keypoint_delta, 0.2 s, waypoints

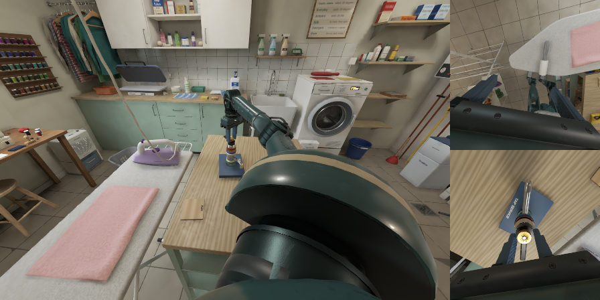R 33 376 686, 0 100 0, -70 0 -72, 35. L -515 138 -149, 0 100 0, 53 0 85, 110. Base. Head -58 33. Camera 565, 0 55 84, 100 0 0

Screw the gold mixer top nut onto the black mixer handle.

R500500500492500507509500493 B500500500
